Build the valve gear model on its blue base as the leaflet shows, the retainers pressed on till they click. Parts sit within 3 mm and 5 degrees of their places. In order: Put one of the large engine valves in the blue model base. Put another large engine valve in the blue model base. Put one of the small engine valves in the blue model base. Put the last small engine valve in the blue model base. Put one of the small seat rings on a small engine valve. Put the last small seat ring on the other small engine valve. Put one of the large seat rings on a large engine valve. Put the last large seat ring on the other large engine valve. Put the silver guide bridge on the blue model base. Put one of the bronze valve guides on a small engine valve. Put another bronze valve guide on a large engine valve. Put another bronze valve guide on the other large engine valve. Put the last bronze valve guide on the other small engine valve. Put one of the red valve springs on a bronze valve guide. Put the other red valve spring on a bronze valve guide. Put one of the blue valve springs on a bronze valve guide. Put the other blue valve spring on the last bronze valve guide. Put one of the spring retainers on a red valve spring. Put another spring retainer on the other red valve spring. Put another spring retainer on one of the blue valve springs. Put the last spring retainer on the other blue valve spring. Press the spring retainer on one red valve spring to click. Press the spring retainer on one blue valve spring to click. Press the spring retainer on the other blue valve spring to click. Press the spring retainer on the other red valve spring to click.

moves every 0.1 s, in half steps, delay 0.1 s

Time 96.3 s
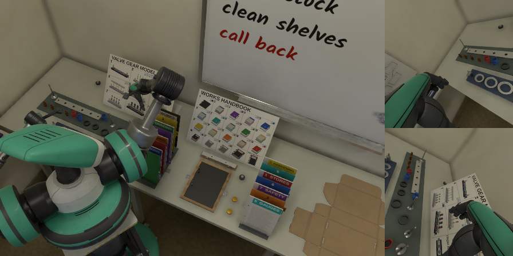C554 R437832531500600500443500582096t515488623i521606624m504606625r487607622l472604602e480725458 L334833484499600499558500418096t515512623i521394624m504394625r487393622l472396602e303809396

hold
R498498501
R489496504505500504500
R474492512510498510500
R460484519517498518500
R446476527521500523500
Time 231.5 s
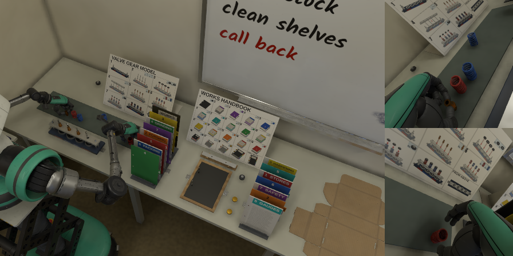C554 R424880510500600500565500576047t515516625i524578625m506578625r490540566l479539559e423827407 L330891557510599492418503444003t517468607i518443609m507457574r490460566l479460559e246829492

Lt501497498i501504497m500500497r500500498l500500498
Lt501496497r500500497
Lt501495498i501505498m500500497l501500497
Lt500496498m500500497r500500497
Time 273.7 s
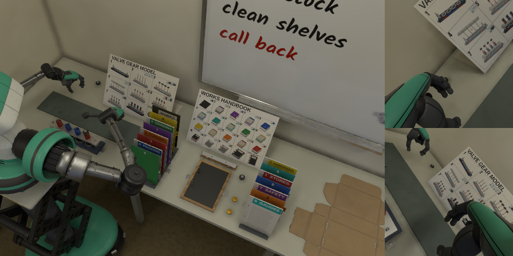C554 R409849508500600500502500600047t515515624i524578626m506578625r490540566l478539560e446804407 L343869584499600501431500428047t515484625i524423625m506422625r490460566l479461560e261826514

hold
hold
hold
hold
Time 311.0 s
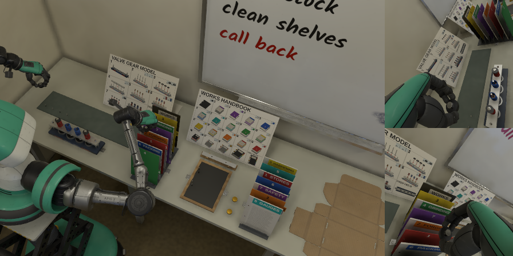C554 R454813475499600500571500570021t515526624i525563626m506563626r490543556l478542551e456802383 L325811536499600501406500466021t515473625i524437626m507436625r490458556l478459551e249820503

Re493462479 Le485474476
Re494460481 Le485472476
Re493460483 Le486472478
Re494462485 Le488472477
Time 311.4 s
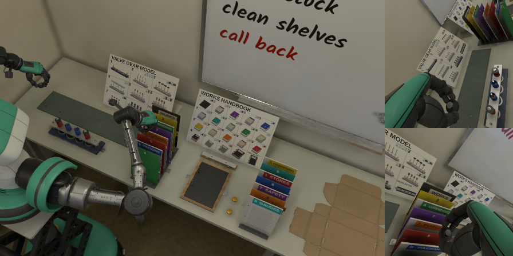C554 R454813475499600500571500570021t515526624i525563626m505562626r490543556l478542551e455794379 L325811536499600500406499466021t515473625i524437626m507436625r490458556l478459551e246815498

Re494462485 L500500500e488472477
R500498500e495464487 L500498500e489472481
Re497470490 Le491476484
Re496478493 Le493482488
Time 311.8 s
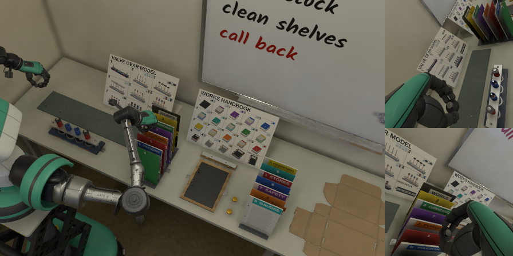C554 R454812475499600500571500570021t515526624i525563626m505562626r490543556l478542551e453786376 L325811536499600500406499466021t515473625i524437626m507436625r490458556l478459551e243809493

R500498500e497484495 L500498500e495486491
Re498490496 Le497490495
hold
hold
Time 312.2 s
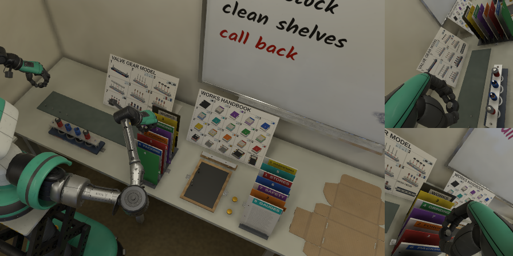C554 R454813475499600500571500570021t515526624i525563626m505562626r490543556l478542551e453782375 L325811536499600501406499466021t515473625i524437626m507436625r490458556l478459551e242805491

hold
hold
Rt500510498i499494498m500495498 L501496497
L504498495
R499498498 L510512493
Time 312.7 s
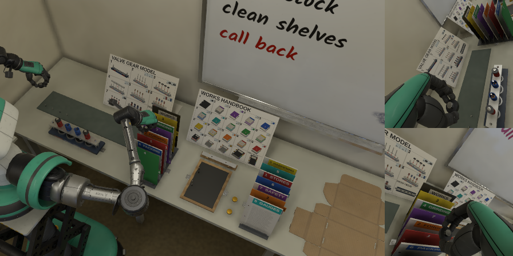C554 R454813475500600500571500570021t515526624i525562626m505562626r490543556l478542551e453782375 L325811536499600501406499466021t515473625i524437626m507436625r490458556l478459551e242805491

L516528487501500497500
L522550481
L527568478501500497500
L532582476
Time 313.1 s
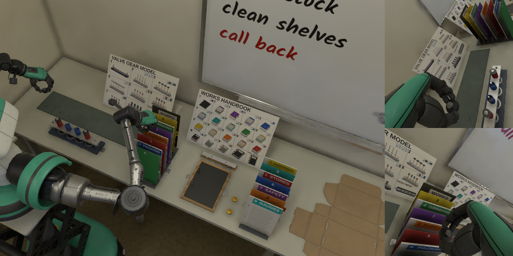C554 R454812475500600500571500570021t514526624i525562626m505562626r490543556l478542551e453782375 L329819533500600501406501466021t515474625i524437626m507436625r490458556l478459551e241808489

L533588473501500497500
L533588473500500496500
L533588473500500496500
L531588474503502496500
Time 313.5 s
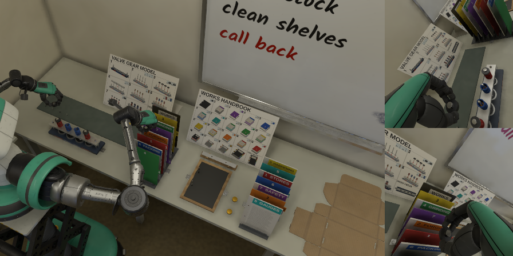C554 R454812475500600500571500570021t514526624i525562626m505562626r490543556l478542551e453782375 L336838527503600501406503466021t515474625i524437626m507436625r490458556l478459551e241815484

L530586475
L527576478501500497500
L523562483
L514544488501500497500
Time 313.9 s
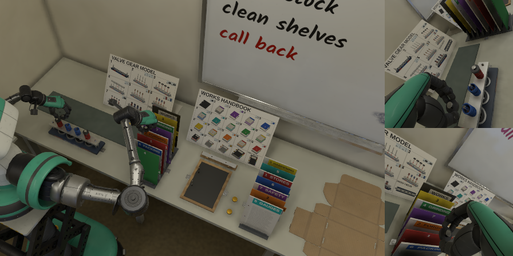C554 R454812475500600500571500570021t514526624i525562626m505562626r490543556l478542551e453782375 L342856522504600501406505467021t515474625i524437626m507436625r490458556l478459551e243822479

L508526493
L503512496
hold
hold
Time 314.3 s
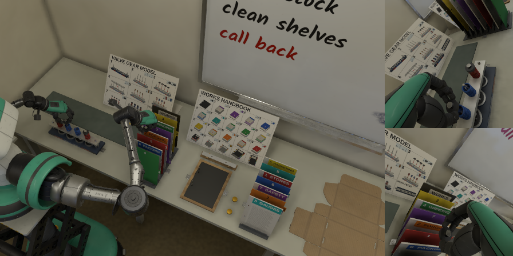C554 R454812475500600500571500570021t514526624i525562626m505562626r490543556l478542551e453782375 L344861521505600502406506467021t515474625i524437626m507436625r490458556l478459551e244825477

hold
hold
hold
L498498501
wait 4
L500500500497500499500
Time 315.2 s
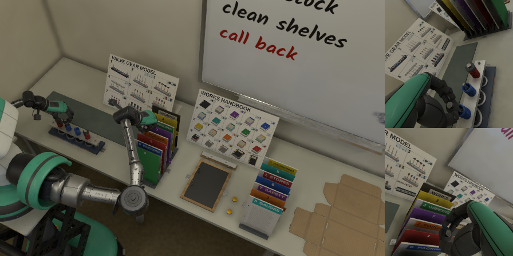C554 R454812475500600500571500570021t514526624i525562626m505562626r490543556l478542551e453782375 L344861521505600502406506467021t515474625i524437626m507436625r490458556l478459551e243824477

L501504502
L501508502
L500510500t500487497i500506498m499504499r499499500
L499510498
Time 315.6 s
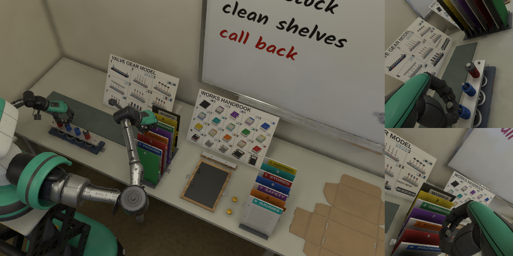C554 R454812475500600500571500570021t514526624i525562626m505562626r490543556l478542551e453782375 L344863521506600500406505467021t515473625i524437626m507436625r490458556l478459551e244825477

L499510498
L500510500
L500510500
L500510500
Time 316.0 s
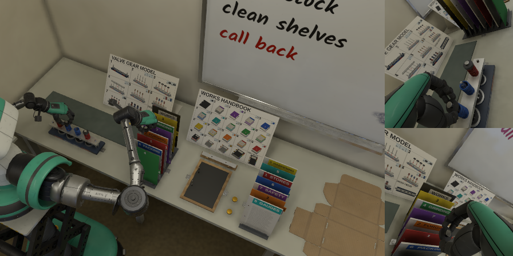C554 R454812475500600500571500570021t514526624i525562626m505562626r490543556l478542551e453782375 L344865521506600501406506467021t514473625i525438626m506436626r490457556l478459551e244825477

L500510500
L500506500
hold
hold
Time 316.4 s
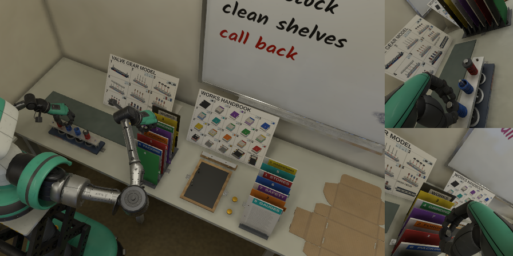C554 R454812475500600500571500570021t514526624i525562626m505562626r490543556l478542551e453782375 L344867521506600501406505467021t514473625i525438626m506436626r490457556l478459551e244826476

R493496504 Lt501494499i499503499m500503499
R483494507500498500500 L500498500t501500500i500501500m500501500
R465500515500492500500 Lt500501500i500499500m500499500
R445512521501490502500t502511498 L500496500t500501500i500498500m500498500
R427528529501488502500 L498488501t500501500i500497500m500497500
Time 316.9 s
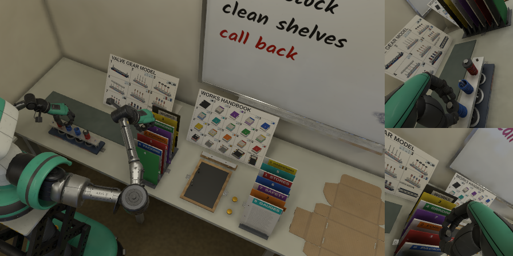C554 R450812476500600501569500572021t514526624i525562626m505562626r490543556l478542551e453784377 L344866521506600501406505467023t514475625i525437626m506436626r490457556l478459551e244826476

R413542533500484500500 L494478506500498500500t500502500i500497500m500497500
R410546535500482500500 L486466517501494502500t500507500i500491500m500492500r500502503l500500502
R410546535501484502500 L476462531499490503500t500505500i499492500r501503504l500501503
R408546536501484502500 L464472547499486503500t501503499m500495499r500501505l501502506
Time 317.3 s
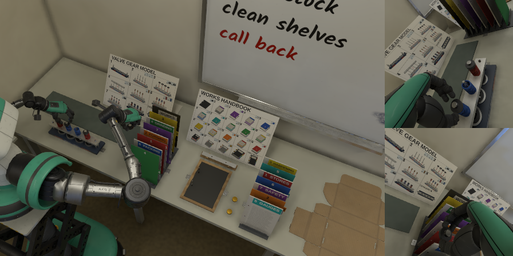C554 R433820484499600500561500579021t515526625i525562626m505562626r490543556l478542551e453791387 L342862523505600501406505465030t514477625i525432626m506431626r490458556l478459551e243824477

R408548536501484502500e484536563 L456490558500482504500r500501503l500501504
R408546536501484502500 L451516565500482504500r500500502l500500502
R411546537501484502500 L451540565500482504500r500500502l500500502
R410546535501484502500 L455552556500482504500r500500502
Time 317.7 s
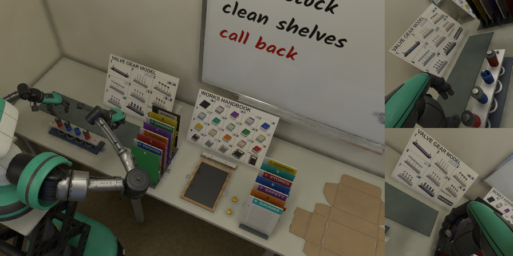C554 R413830492498600501551501586021t515526625i525562626m505562626r490543556l478542551e450799401 L334860535502600501411503454038t515480624i524426626m506426625r490460561l478460556e241821479

R410546535503484501500 L463550545500486504500r500500502
R410546535503484501500 L476538531500490504500r500500502l501500502
R410546535501484502500e459528559 L485524519501494502500r500500502
R410546535501484502500 L493510508r500500502
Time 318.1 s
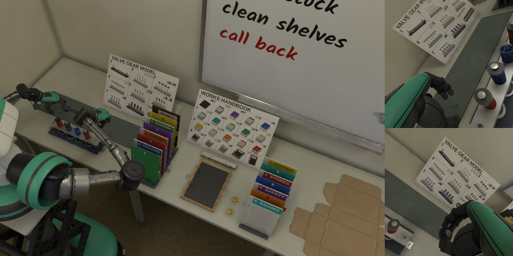C554 R394841500497600501541500591021t515526625i525562626m505562626r490543556l478542551e442808415 L326870545499600500416500445038t515480624i524426626m506426625r490460564l478460558e242822478

R412546534502484499500
R412546534500484500500
R412546534501484502500
R418544533501484502500e450518541
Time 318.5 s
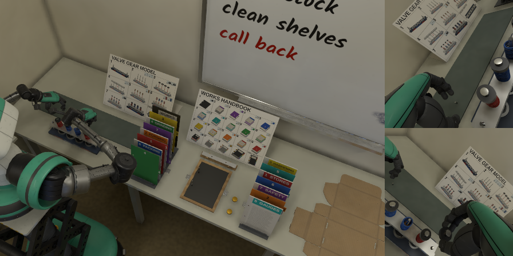C554 R374851508497600500529501596021t515526625i525562626m505562626r490543556l478542551e432814427 L325872546499600501417500444038t515480624i524426626m506426625r490460566l479460559e242822478

R429540529501486502500e455514534
R451532520503492501500e469510522
R472522511503496501500
R489510504501498502500
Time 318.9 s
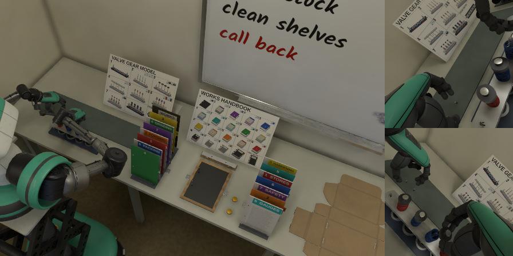C554 R359860514497600500520501598021t515526625i525562626m505562626r490543556l478542551e422817435 L325872546499600501417500444038t515480624i524426626m506426625r490460566l479460559e242822478

R498502501
hold
hold
hold
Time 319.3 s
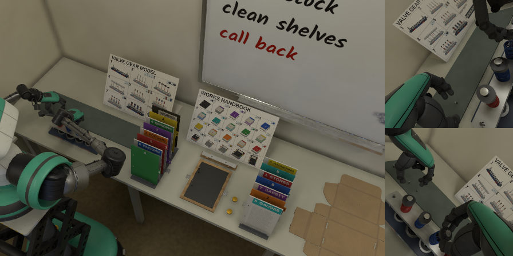C554 R358862515496600500519501598021t515526625i525562626m505562626r490543556l478542551e421818435 L325872546499600501417500444038t515480624i524426626m506426625r490460566l479460559e242822478

R503500501499500498500
R503502501498500496500t500511497m501495497
R503506501
R500508500
R500510500
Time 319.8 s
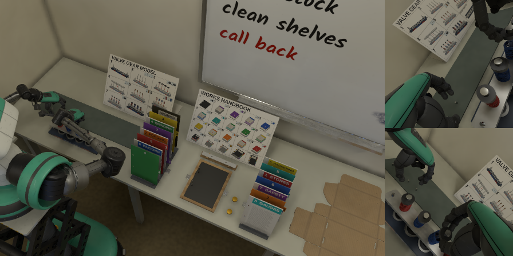C554 R358863515497600499519501598021t514526624i525562626m506562625r490543556l478542551e420818435 L325872546499600501417500444038t515480624i524426626m506426625r490460566l479460559e242822478

R500510500
R500512500
R499512498
R499510498
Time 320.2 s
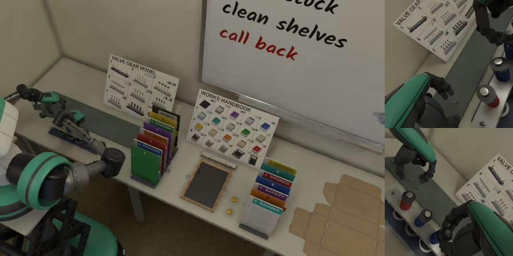C554 R358865515497600499519501598021t514526624i525562626m507562625r490543556l478542551e420819435 L325872546499600501417500444038t515480624i524426626m506426625r490460566l479460559e242822478

R500508500
R500506500
hold
hold
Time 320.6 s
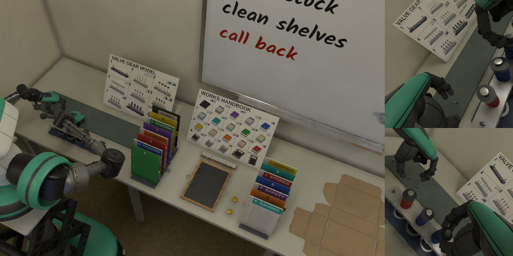C554 R358867515497600499519501598021t514526624i525562626m507562625r490543556l478542551e420819435 L325872546499600501417500444038t515480624i524426626m506426625r490460566l479460559e242822478

hold
Rt501505499i499497499m500497499 Lt500496500i500507499m501504500
R502496499t501500500i500499500m500499500
Rt500499500i500501500m500501500 Lm500504500
R500496500t500499500i500502500m500502500 Lt500497500i500504500m500504500
R500488500t500498500i500503500m500503500 L502494495t500497500i500503500m500504500
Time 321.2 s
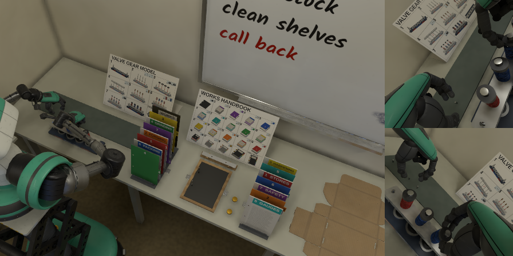C554 R358867515497600499519501598024t515524625i525563626m507563625r490543556l478542551e420819434 L325872546499600501417500444030t515476624i524433625m507430625r490460566l479460559e242822478

R501476497t500498500i500503500m500503500 L504488486t500497500i500503500m500504500
R507466487502496499500t500493500i500510500m500509500r500499504l501498503 L508478473t500497500i500504500m500504500
R515462474500494500500t500495500i499509500l500499503 L511470462498498501500t500497500m500504500
R527470458499492498500t500497500m500507500r500498507l500499503 L515462453t500496500i500504500m500504500
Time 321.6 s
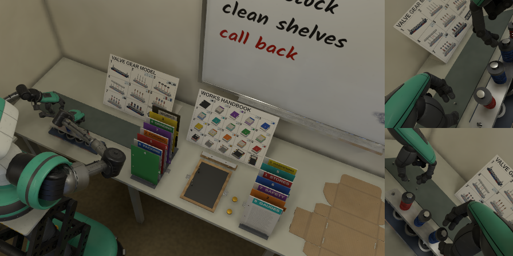C554 R359862514498600500518501598031t515522624i525567626m507568625r490542556l478542551e421818434 L326869543499600501417500444023t515473624i524436625m506435625r490460566l479460559e240822477

R536484444499488498500r500499504l501498506 L515462448i500504500m500505500
R543508429499486498500e560490435 L515472448t500496500i500504500m500505500
R550528420500484500500r500500502l501499504e563490420 L514482454t500496500i500504500m500505500
R551542418502482499500r500500502l500500502e559490408 L511492466i500504500m500505500
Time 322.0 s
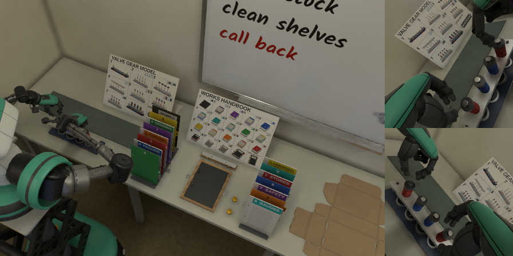C554 R366859502499600500510500600041t514519624i524574626m507574625r490541562l479539557e432816425 L329862533499600501418499443013t515469624i524441625m506440625r490460566l479460559e237820476

R547548420499482498500r500500502e550486409 L508498477t499496500i500504500m500505500
R542542431499484498500t501501500r500500502e538482420 L505500488t499496500i500504500m500505500
R536536444499488498500e530482434 Lt500496500i500505500m500505500
R525526459500492500500 Lt500496500
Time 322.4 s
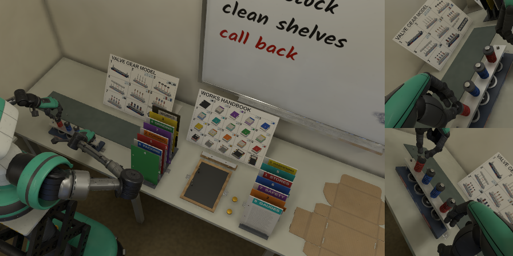C554 R376868485500600500497500600041t515519624i524574626m507574625r490541565l478539559e442813405 L331861527499600501418499443004t515465624i524446625m506446625r490460566l479460559e237821475

R515514474500494500500 Lt500496500
R507508487 Lt500496500
Lt500496500
Lt500498499i499501499m500501499
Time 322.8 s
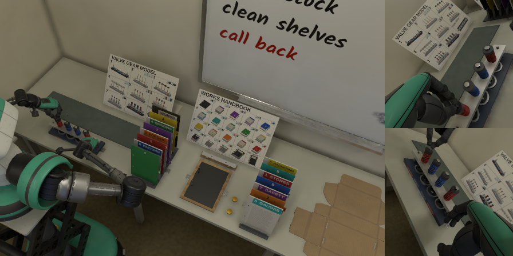C554 R380872479500600501492499600040t515519625i524574626m507574625r490541565l478539559e445811398 L331861527499600500418499443000t515461624i524450625m506449625r490460566l479460559e237821475

Lt501494498i499504499m499503498r500500499l500500499
L500500500i499503499r500500497l500500497
L500504500t500496499m500502499
L500510500t500497499r500500497
L500514500r500499498l500499498
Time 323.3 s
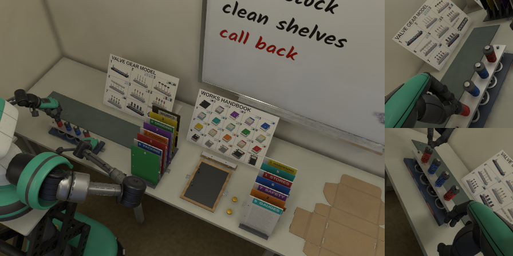C554 R380872479500600500492500600040t515519625i524574626m507574625r490541565l478539559e445811398 L331861527499600500418499443000t515459624i524450625m506450625r490460563l479460557e237821475

L500518500i499501500r500499498
L500520500t501495498i499502499
L497524499t501490497i499504498m499503499r500499498l501500498
L497524499r500500497l500499498
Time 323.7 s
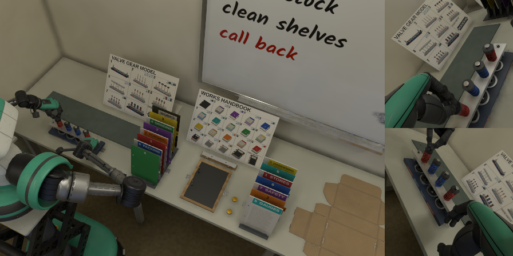C554 R380872479500600500492500600040t515519625i524574626m507574625r490541565l478539559e445811398 L331863528499600501418500443000t515460624i523450625m506451623r490459561l478459555e237821474

R501500502
L499512498r500499497l500499498
L501500497
L514486492
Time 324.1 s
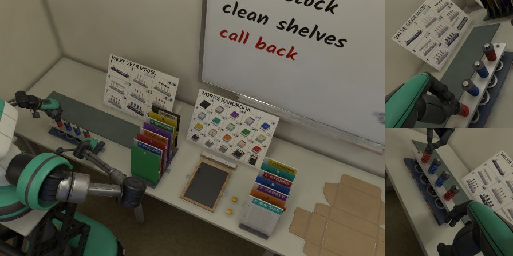C554 R380872478500600500492500600040t515519624i524574626m507574625r490541565l478539559e445811398 L331863527499600501418500443000t514459624i524451624m506451623r490458558l478458553e237821474

L533474485r499499499l500500499
L548480476
L555496475l500500499
L546506480
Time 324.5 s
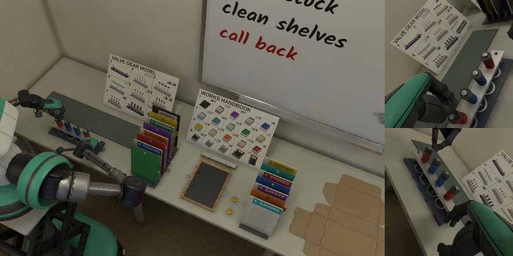C554 R380872479500600500492500600040t515519625i524574626m507574625r490541565l478539559e445811398 L337860524499600500418499443000t515458624i524451625m506451624r490457556l478458551e242824476

L527508487
L511504494502502499500
hold
Lt501498499i499501500m501501500
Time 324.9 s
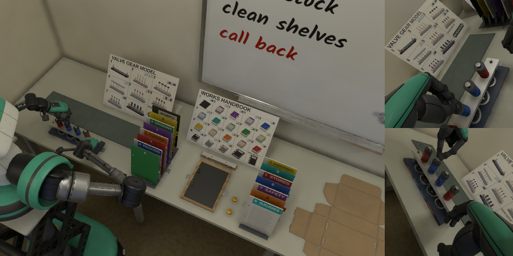C554 R380872479500600500492500600040t515519624i524574626m507574625r490541565l478539559e445811398 L344861521499600501417499444000t515458624i524451625m506451624r489457556l478458551e247827477

Lr500501501l501501502
Lr500501503
L500506500l501501503
L500510500r500501502
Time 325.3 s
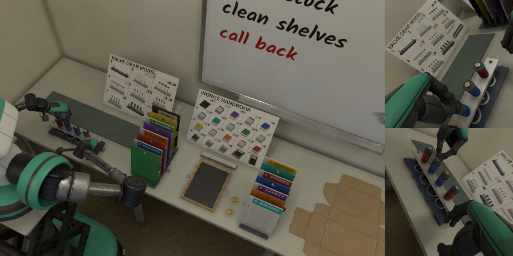C554 R380872479500600500492500600040t515519624i524574626m507574625r490541565l478539559e445811398 L344861521499600501417500444000t515459624i523450625m507450625r490458557l478459552e247827477

L500514500r500501501
L500516500
L499520498r500500501
L499524498t501492498i499503499m499502500
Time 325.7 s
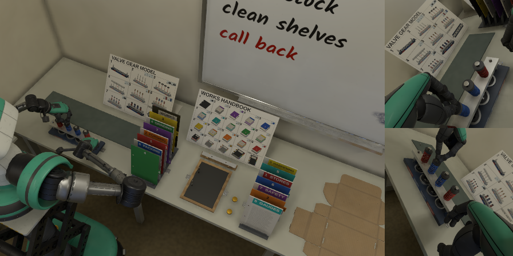C554 R380872479500600500492500600040t515519625i524574626m507574625r490541565l478539559e445811398 L344863521499600502417500444000t515460624i523450625m506452624r490459560l478459554e247828476

L497524499t501490497i499504499m499502500r500499499l500500499
Lr500499497l500499498
L497514499
L501502497r500499497l500499498
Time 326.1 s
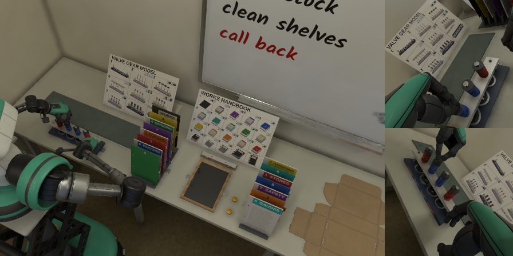C554 R380872478500600501492499600040t515519624i524574626m507574625r490541565l478539559e445811398 L344863521500600502417501444000t514460624i523451625m506452623r490458559l478459553e247828476

L514486492
L531476485i499503498
L547480477m500503498
L555494472500498500500
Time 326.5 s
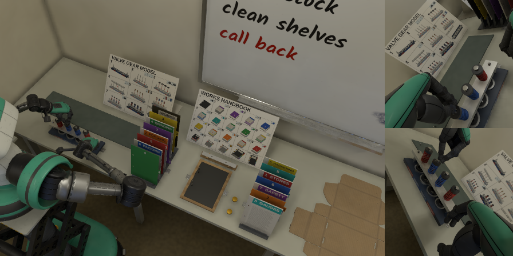C554 R380872479500600500492500600040t515519624i524574626m507574625r490541565l478539559e445811398 L347861520499600501417500444000t515458624i523451625m506451625r490457556l478458551e250829477

L545504478
L527508487
L511506494
hold
